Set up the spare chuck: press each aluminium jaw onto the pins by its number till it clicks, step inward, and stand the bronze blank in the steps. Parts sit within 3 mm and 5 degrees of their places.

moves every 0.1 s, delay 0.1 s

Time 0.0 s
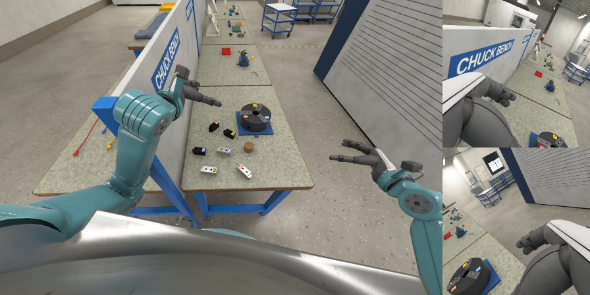C554 R601603322438539568576512563096t515488623i521606624m504606625e598601205 L488564345573546550558496419096t515512623i521394624m504394625e431602283 E510553

hold
R495504501499500499500t500506501i500494501m500494500 L500502499
R488510502497500497500t500511501i500489501m500488500 L500505499499500501500
R478517504496499495500t500511501i500488501m500488500 L500512497497501502500
R469524505494498493500t500512500i500488500m500488500 L500519495494502503500
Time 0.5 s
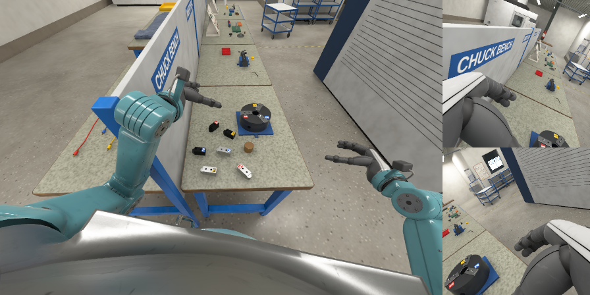C554 R598606323439543566577512563086t515496624i521597626m504598625e596602206 L488566344573547550558496419096t515512623i521394624m504394625e430603282 E510553

R462529506492498491500t500512500i500489500m500488500 L501526492492502504500
R460531507492499490500t500512500i500489500m500488500 L501532490491503505500
R459532507492499491500t500512500i500494500m500496500 L500538486490503506500e489506484
R459532507492498491500t500501500i500499500m500499500 L499542483488504507500e488506483
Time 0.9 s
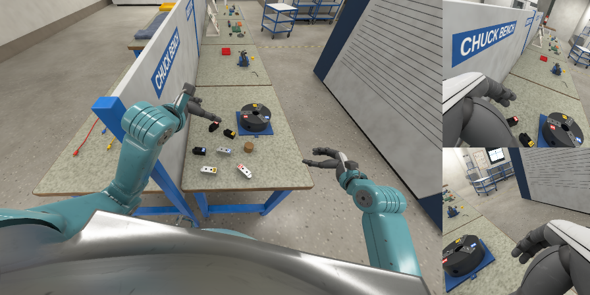C554 R582619325444557560577509564058t515510624i521583626m504584625e586608209 L489578340571557541556490418096t515512623i521394624m504394625e429605277 E510553

R459533508492498490500t500504500i500496500m500497500 L499544479487504507500e489506481
R459533508492498490500t501517498i500487499m500491499e475507513 L498546476486505507500e489505479
R459533508492499491500t500500499i500499500m500498500e488503515 L497546473485505507500e488505478
R460534508492499491500t500496500e497501517 L496545470485505508500e488503479
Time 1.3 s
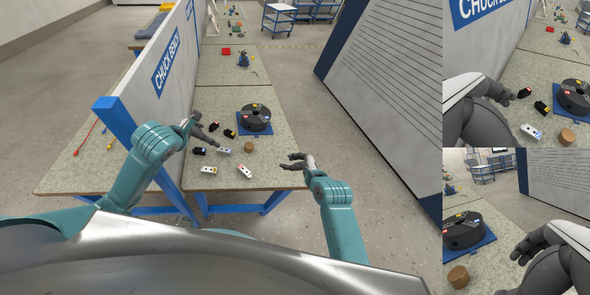C554 R565633328451571551576506565041t516521624i521575625m504578625e573612215 L488598330567570524552479417096t515512623i521394624m504394625e424607269 E510553

R461534508492498490500e500501521 L496543468485505508500
R461534508493498490500e500500525 L495540468486505507500
R461535508493498491500e499499529 L494535470487505506500
R463534508493499492500t500499500e498498533 L494530471488504505500
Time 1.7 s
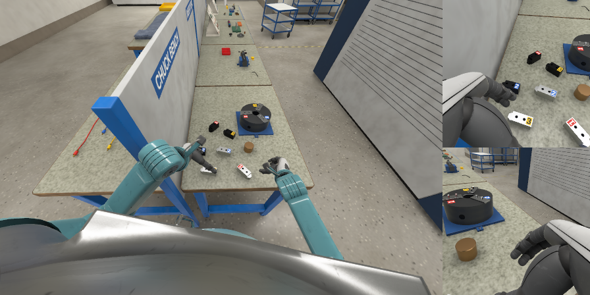C554 R548648331461582542575502566053t515513624i521581626m504581625e572613224 L485616316560580504549468419096t515512623i521394624m504394625e418609260 E510553

R468531508494499493500e497497533 L494525474489503504500
R475527508496499495500e495497528 L495520478491503504500
R483521506498499497500e492498518 L497514484494503503500
R490515504 L498509489496502502500
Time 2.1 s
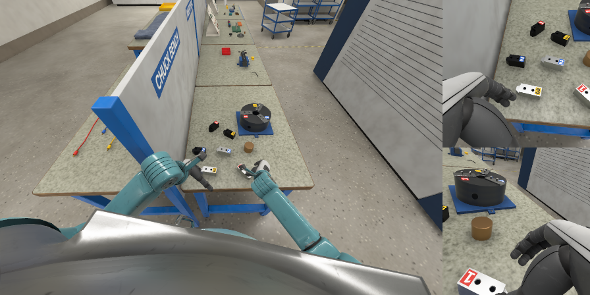C554 R536661334468588535574500567054t515513624i521581626m504581625e570611237 L483626305555583490547459422096t515512623i521394624m504394625e415609253 E510553

R495508503499500500500 L499505494
R498503501499500500500
hold
hold
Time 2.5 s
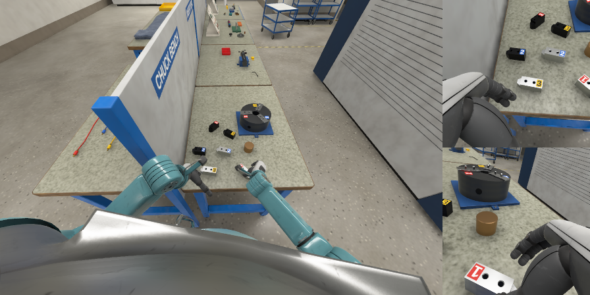C554 R534664335469589534574500567054t515512624i521581626m504581625e567611240 L483628303554583487547458423096t515512623i521394624m504394625e414608252 E510553

R500501501t500501500i500499500m500499500
R498509504t500504500i500498500
R496517508t500508500i500495500m500497500
R494523510t500501500i500499500m500499500
R493523510t500506499i500495499m500497499
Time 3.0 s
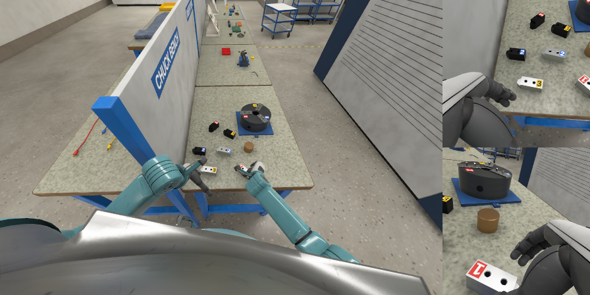C554 R533668337469589534574500567049t515516624i521579626m504580625e565611241 L483627303554583487547458423096t515512623i521394624m504394625e414608252 E510553

R494520507t500501500i500498500m500498500
R495514505t500502500i500498500m500499500
R497509502t500507500i500495500m500497500
R498505501t500503500m500496500
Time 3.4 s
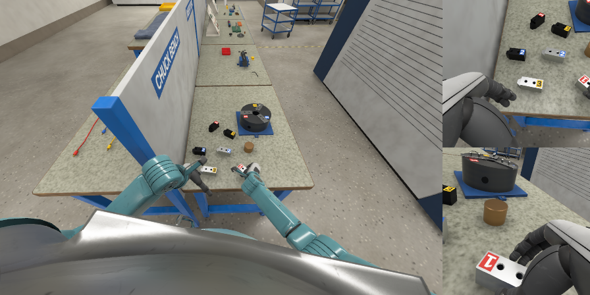C554 R531676340469589534574500567043t515519624i521576625m504578625e560610246 L483627303554583487547458423096t515512623i521394624m504394625e414608252 E510553

Rt500508500i500491500m500490500
Rt500503500i500495500m500489500
Rt500503500i500501500m500495500
R500500500t500501500i500498500m500500499
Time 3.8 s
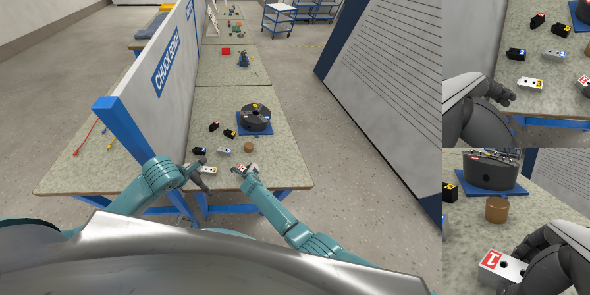C554 R530678340469589534574500567029t515525624i521569626m504569625e559610247 L483627303554583487547458423096t515512623i521394624m504394625e414608252 E510553

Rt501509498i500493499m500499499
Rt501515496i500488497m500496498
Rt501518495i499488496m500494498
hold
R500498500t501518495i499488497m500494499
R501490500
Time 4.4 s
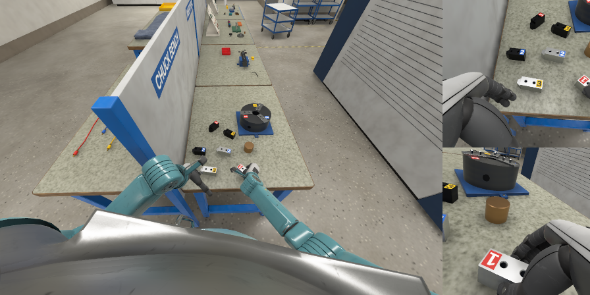C554 R530678340469589534574500567027t515526624i521568625m504569625e559610247 L483627303554583487547458423096t515512623i521394624m504394625e414608252 E510553

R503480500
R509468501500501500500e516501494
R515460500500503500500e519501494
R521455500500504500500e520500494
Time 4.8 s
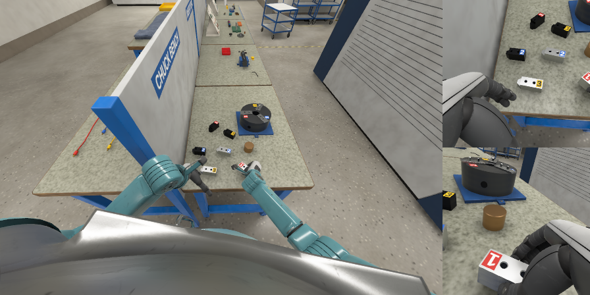C554 R532670341469589534575500567027t515526624i521568625m504569625e563610245 L483627303554583487547458423096t515512623i521394624m504394625e414608252 E510553

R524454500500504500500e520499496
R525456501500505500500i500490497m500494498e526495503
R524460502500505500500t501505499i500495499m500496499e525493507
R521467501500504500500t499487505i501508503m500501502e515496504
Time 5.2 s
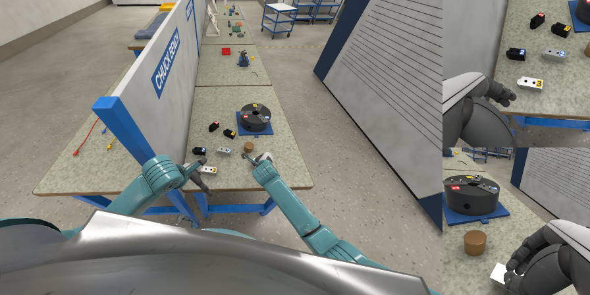C554 R542651341471589536579500562002t516543620i520556622m504563624e572609244 L483628303554583487547458423096t515512623i521394624m504394625e414608252 E510553

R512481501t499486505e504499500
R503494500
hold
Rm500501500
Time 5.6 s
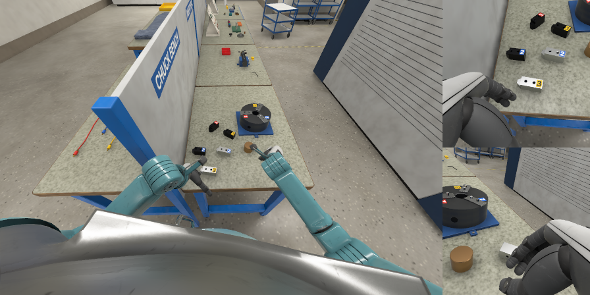C554 R547642341473589537581500559017t515531624i521563625m504564625e576608245 L483628303554583487547458423096t515512623i521394624m504394625e414608252 E510553

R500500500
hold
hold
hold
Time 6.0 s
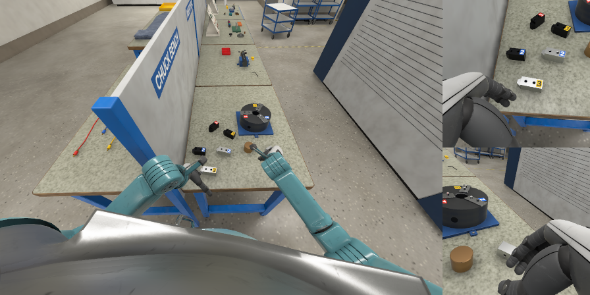C554 R547642341473589537581500559020t515529624i521564625m504564626e576608245 L483628303554583487547458423096t515512623i521394624m504394625e414608252 E510553

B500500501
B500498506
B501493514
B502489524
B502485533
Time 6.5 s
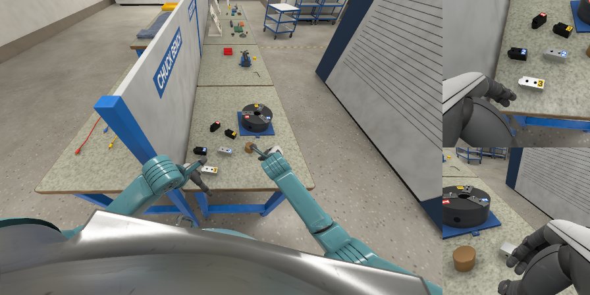C554 R547642341473589537581500559020t515529625i521564625m504565626e576608244 L483628303554583487547458423096t515512623i521394624m504394625e415608252 E510553

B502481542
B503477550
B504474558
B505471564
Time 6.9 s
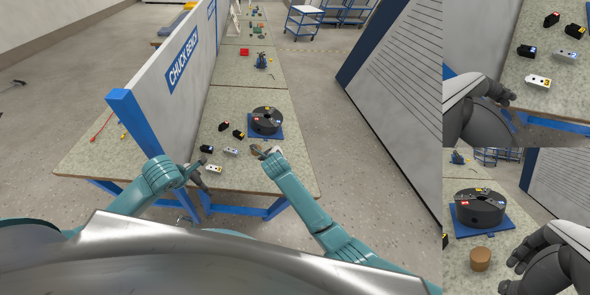C554 R547642341473589537581500559020t515529625i521564625m504565626e576608245 L483628303554583487547458423096t515512623i521394624m504394625e415608252 E510553

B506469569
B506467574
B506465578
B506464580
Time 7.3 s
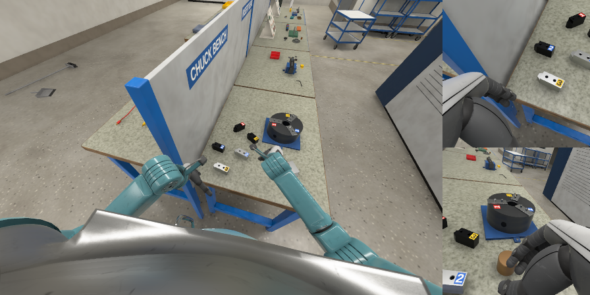C554 R547642341473589537581500559020t515529625i521564625m504565626e576608245 L483628303554583487547458423096t515512623i521394624m504394625e414608252 E510553

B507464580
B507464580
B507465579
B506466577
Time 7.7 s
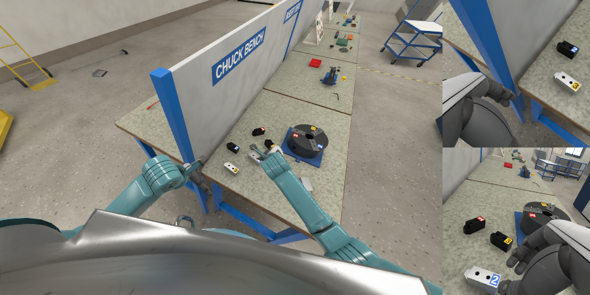C554 R547642341473589537581500559020t515529625i521564625m504565626e576608245 L483628303554583487547458423096t515512623i521394624m504394625e414608252 E510553

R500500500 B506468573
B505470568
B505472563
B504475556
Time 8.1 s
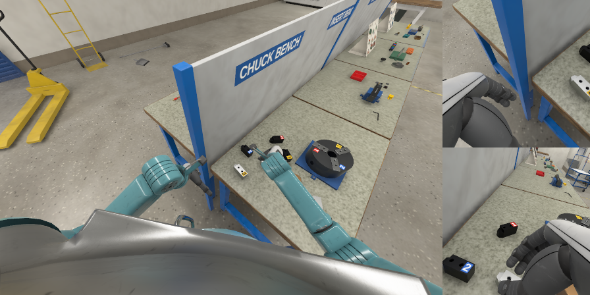C554 R547642341473589537581500559020t515529625i521564625m504565626e575608245 L483628303554583487547458423096t515512623i521394624m504394625e414608252 E510553

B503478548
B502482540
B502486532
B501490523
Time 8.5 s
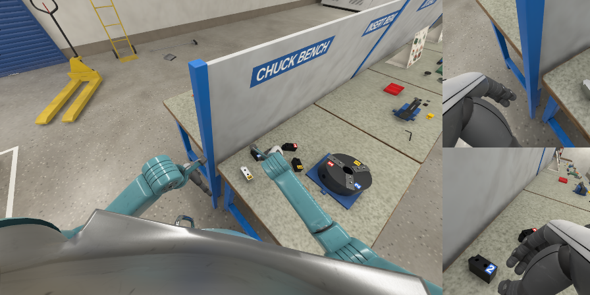C554 R547642341473589537581500559020t515529625i521564625m504565626e575608245 L483628303554583487547458423096t515512623i521394624m504394625e414608252 E510553

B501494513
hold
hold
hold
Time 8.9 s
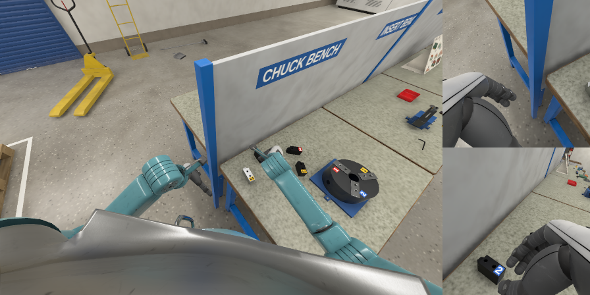C554 R547642341473589537581500559020t515529625i521564625m504565626e575608245 L483628303554583487547458423096t515512623i521394624m504394625e414608252 E510553

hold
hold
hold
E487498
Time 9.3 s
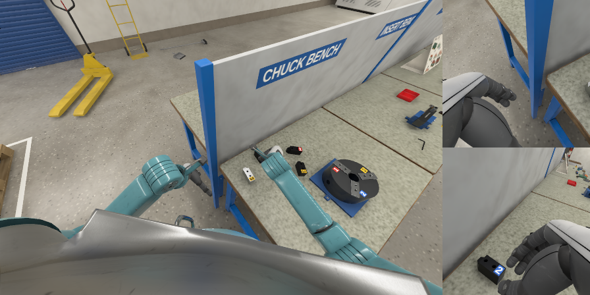C554 R547642341473589537581500559020t515529625i521564625m504565626e576608245 L483628303554583487547458423096t515512623i521394624m504394625e414609252 E510553

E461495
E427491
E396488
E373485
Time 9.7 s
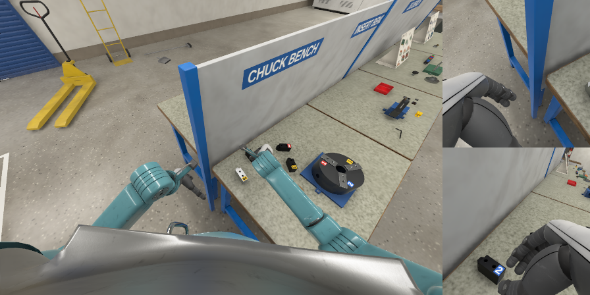C553 R532642346468589533572500569020t515529625i521564625m504565626e573609254 L473628300555583494557458430096t515512623i521394624m504394625e412609240 E503552

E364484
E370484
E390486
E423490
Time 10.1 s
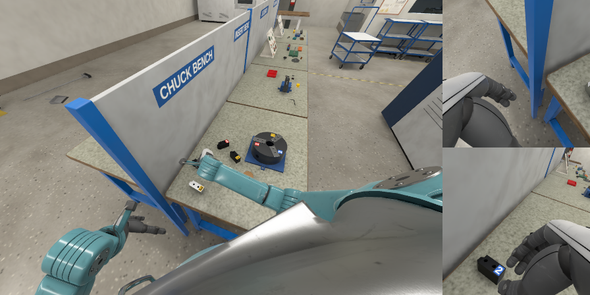C549 R466644345455589511525500597020t515529625i521564625m504565626e549610289 L440629274550583524586458470096t515512623i521394624m504394625e420610192 E471549

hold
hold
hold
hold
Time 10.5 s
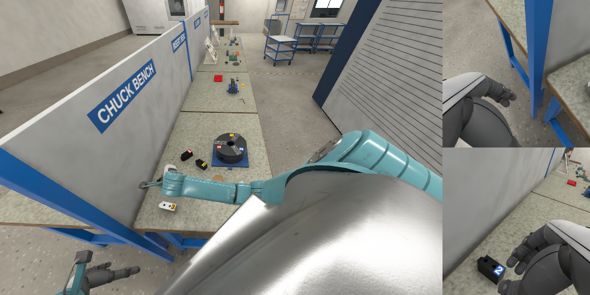C547 R437644332454589499499500600020t515529625i521564625m504565626e532611299 L431630257542583536590458494096t515512623i521394624m504394625e433611172 E456547

hold
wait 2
R510502502500499501500t500495500i500505500m500504500
R522504504500497502500t500490500i500511500m500510500
R536507507500495503500t500485500i500515500m500515500
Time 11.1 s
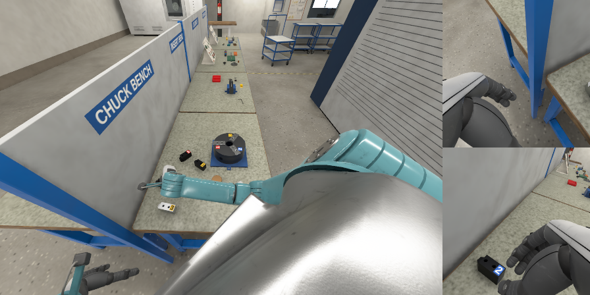C547 R438645332453588499498500600022t515528625i521565625m504565626e534611300 L431630257541583537590458494096t515512623i521394624m504394625e433611172 E455547

R546509510500494504500t500483500i500517500m500517500
R552510510499493504500t500482500i500518500m500518500e563487511
R553510510499493504500t500481500i500518500m500518500e563479512
R554511511499493504500t500482500i500518500m500518500e561474511
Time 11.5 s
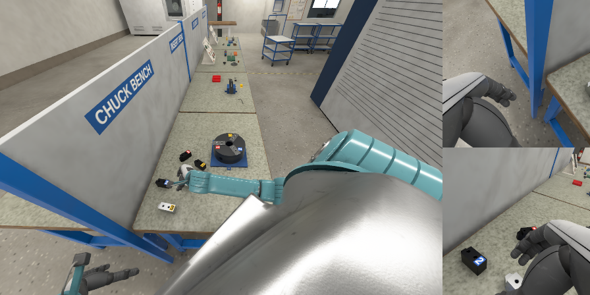C547 R455648335449586494489500599060t515510625i521585626m504585626e555608303 L431630257541583537590458494096t515512623i521394624m504394625e433611171 E455547

R554512511499492505500t500484498m500516499e557469509
R554511510499492505500i500509498e552466507
R553511510499493504500e545464505
R553512510499493504500i500503499e538465503
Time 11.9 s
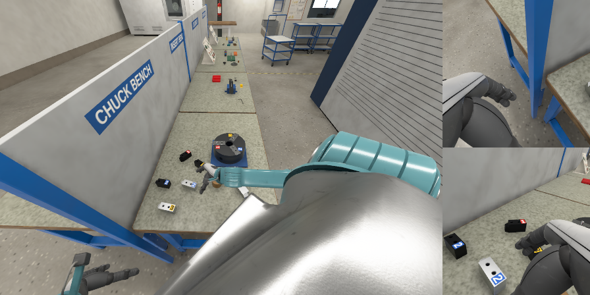C547 R478652339445582488478500598096t515490624i521603625m504605625e580596307 L431630257541583537590458494096t515512623i521394624m504394625e433611171 E455547

R553513510499493504500
R553513510499492505500
R553513510498492505500
R553513510498493504500
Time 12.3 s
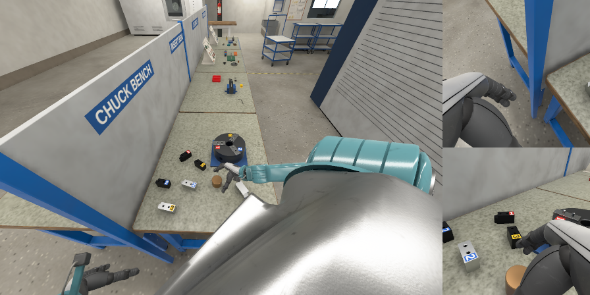C547 R500658343441579480468500595096t515488623i521605624m504606625e594583307 L431630257541583537590458494096t515512623i521394624m504394625e433611171 E455547

R553514509498493504500
R551516508498492504500
R549516508498492504500
R541515506498494504500
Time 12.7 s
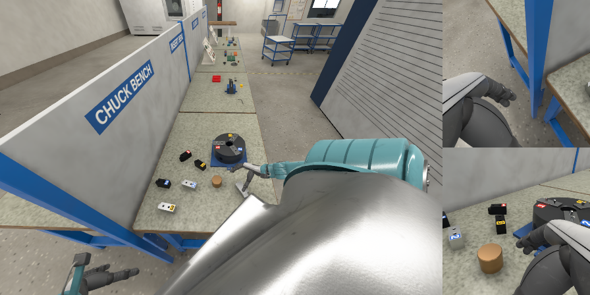C547 R523663347439574471457500590096t515488623i521606624m504606625e598578305 L431630257541583537590458494096t515512623i521394624m504394625e433611171 E455547

R532515504498495503500
R518514500499496502500
R506512498
R500507498
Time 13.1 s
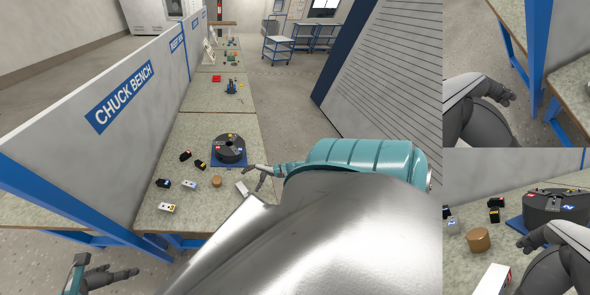C547 R537669348438571465450500587096t515488623i521606624m504606625e596581306 L431630257541583536590458494096t515512623i521394624m504394625e433611171 E455547

hold
hold
hold
hold
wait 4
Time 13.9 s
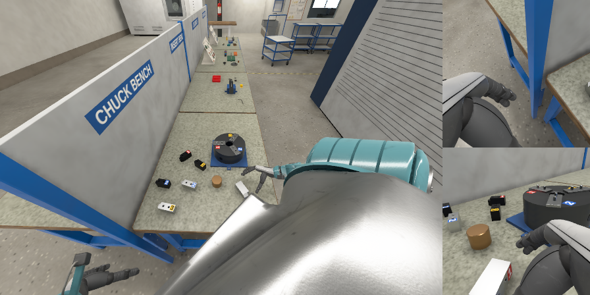C547 R537671348439571465450500587096t515488623i521606624m504606625e595582305 L431630257541583536590458494096t515512623i521394624m504394625e433611171 E455547

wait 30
R494507497
R488514494500499500500t500501500i500499500m500499500
R485518492
R485518492t500503501i500498501m500497501
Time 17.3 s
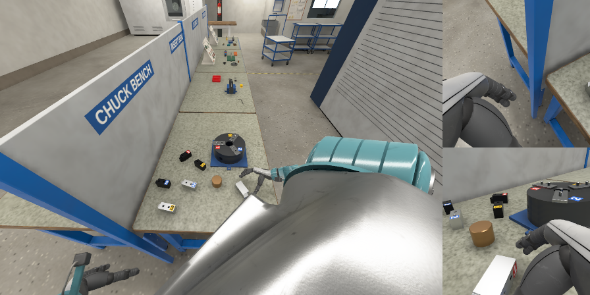C547 R534675346439571464449500586096t515489623i521604625m504606625e593585305 L431630257541583536590458494096t515512623i521394624m504394625e433611171 E455547

R488515493t500502501
R492511495t500507501i500500499m500497500
R495507497t500512501i500494500m500492500
R497504498t500513500i500489500m500489500
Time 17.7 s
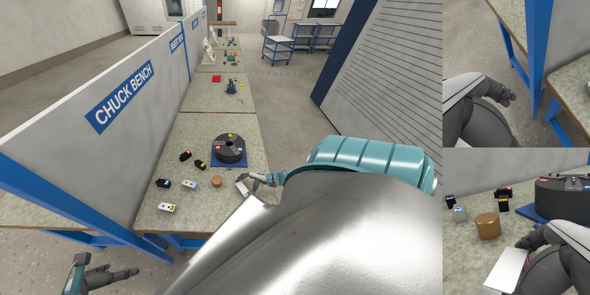C547 R529681344439570464449500586093t515494624i521601625m504602625e588591304 L431630257541583536590458494096t515512623i521394624m504394625e433611171 E455547

R499502499t500503500i500489500m500488500
Rt500503501i500498501m500501500
Rt500511502i499495502m500501500
Rt500521502i499492502m500499500
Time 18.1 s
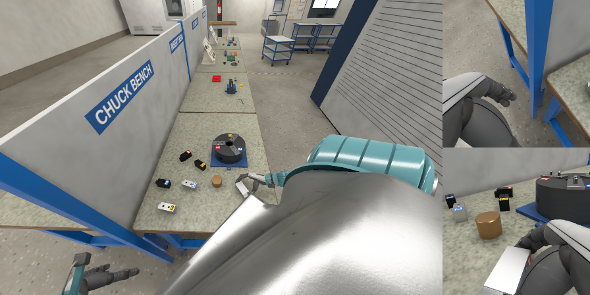C547 R529681344439571464449500586085t516496624i521596626m504596625e587592303 L431630257541583536590458494096t515512623i521394624m504394625e433611171 E455547

Rt500521501i499489501m500496500
Ri500488501m500495500
hold
Rt499518500
R499499500500500499500
R499492500501500498500
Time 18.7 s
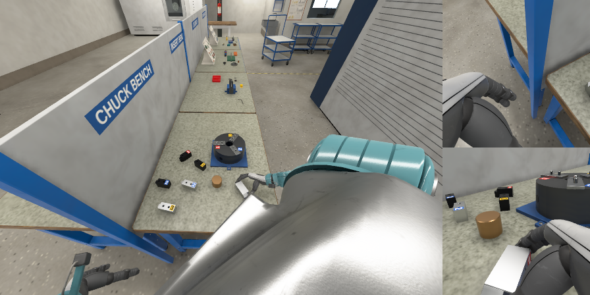C547 R529681343439571464449500586082t516499625i521596626m504597625e588591303 L431630257541583536590458494096t515512623i521394624m504394625e433611172 E455547

R499484500503499496500
R497483500507496490500
R495487499510493483500t503518501
R495490498513492479500
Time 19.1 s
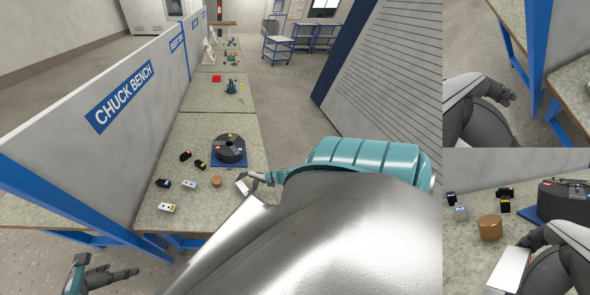C547 R528677343446577466447500585082t514500624i521596626m504597625e593585305 L431630257541583536590458494096t515512623i521394624m504394625e433611171 E455547

R494493497515492478500
R493495497517492479500
R494496498517491479500
R495498498518491479500e488490523
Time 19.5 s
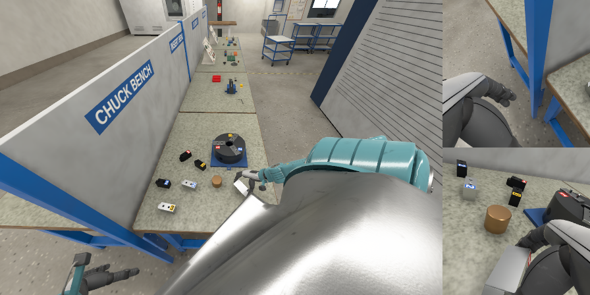C547 R527675343476595480438501578082t515500625i521596626m504597625e595575312 L431630257541583536590458494096t515512623i521394624m504394625e433611171 E455547

R495499497519492479500e488500515
R495499496519492480500
R495500495519492480500
R496502496520492481500
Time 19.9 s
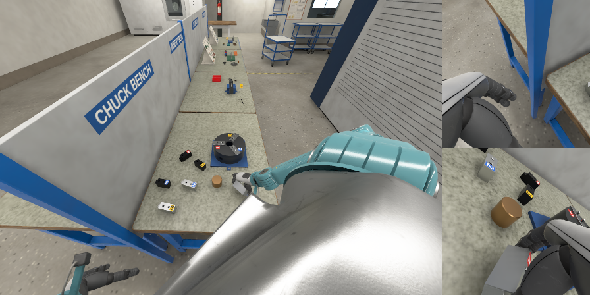C547 R526675342507600506429501570082t516500625i521596626m504597625e591574318 L431630257541583536590458494096t515512623i521394624m504394625e433611171 E455547

R495503496521492481500
R495503496521492482500
R496504496521492484500
R497504496518493487500
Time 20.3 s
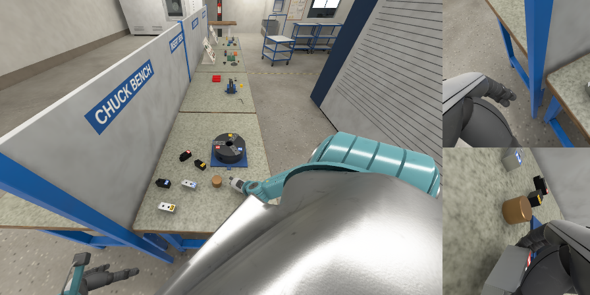C547 R525675342531588537421502562082t516500625i522597626m504597625e586586313 L431630257541583536590458494096t515512623i521394624m504394625e433611172 E455547

R498504497515495489500
R498505498510497493500
R499507498505498496500t499518500
hold
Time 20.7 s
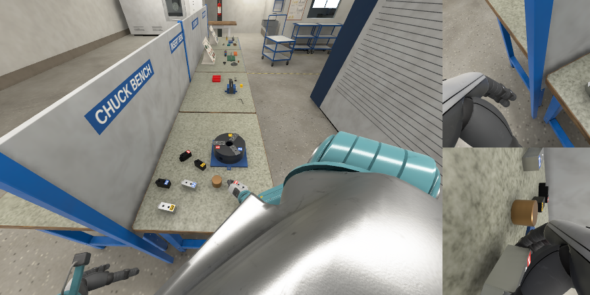C547 R524677341540572557417502556082t516500625i522597626m504597625e581594308 L431630257541583536590458494096t515512623i521394624m504394625e433611172 E455547

hold
R500500500
hold
hold
R500502500501500500500
